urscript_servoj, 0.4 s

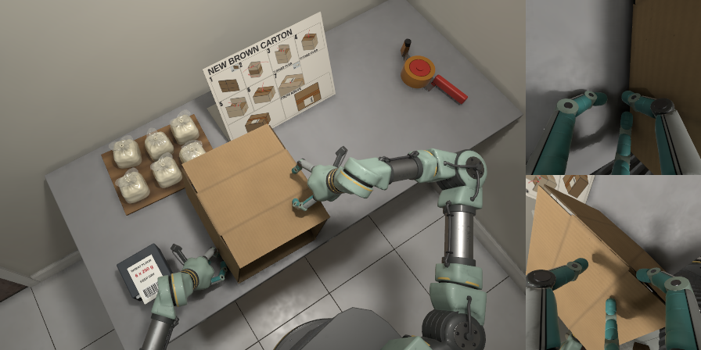R joints 101 54 -78 118 -129 105 36, 519 -231 222, 46 13 -88, -89 10 -45, 76, tips 0 -49 147, 27 31 146, -43 20 146. L joints 75 37 -80 94 -110 70 -31, 563 71 22, 16 -53 -83, 38 -75 55, 32, tips 0 23 148, 16 -9 146, -29 8 144. Torso joints 271. Base. Camera 273 125 1252, 31 -26 -92, -65 -76 0
servoj([1.7700, 0.9385, -1.3623, 2.0525, -2.2496, 1.8285, 0.6219]) # right
rq_move(119) # right
set_thumb([0.000, -0.049, 0.147]) # right
set_index([0.027, 0.031, 0.146]) # right
set_middle([-0.043, 0.020, 0.146]) # right
servoj([1.3030, 0.6383, -1.3935, 1.6355, -1.9279, 1.2198, -0.5444]) # left
rq_move(198) # left
set_thumb([0.000, 0.023, 0.148]) # left
set_index([0.016, -0.009, 0.146]) # left
set_middle([-0.029, 0.008, 0.144]) # left
set_torso([0.271])
set_base([0.000, 0.000, 0.0000])

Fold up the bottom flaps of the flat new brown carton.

servoj([1.7773, 0.8105, -1.3752, 2.0983, -2.3389, 1.8255, 0.7018]) # right
rq_move(111) # right
set_thumb([0.000, -0.048, 0.147]) # right
set_index([0.036, 0.030, 0.147]) # right
set_middle([-0.041, 0.028, 0.147]) # right
servoj([1.2758, 0.6546, -1.3494, 1.5683, -1.7990, 1.2300, -0.6751]) # left
rq_move(199) # left
set_index([0.017, -0.010, 0.146]) # left
set_middle([-0.027, 0.005, 0.145]) # left
set_base([0.000, 0.000, 0.0002])
